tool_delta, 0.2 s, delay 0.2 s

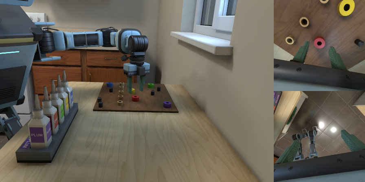R -539 112 454, 0 100 0, -60 0 -80, 110. L 7 309 934, -1 100 0, 84 1 54, 52. Base. Camera 1153, 1 32 95, 100 -4 0

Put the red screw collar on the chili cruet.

R500500500 L499501510499500499500 B500500500
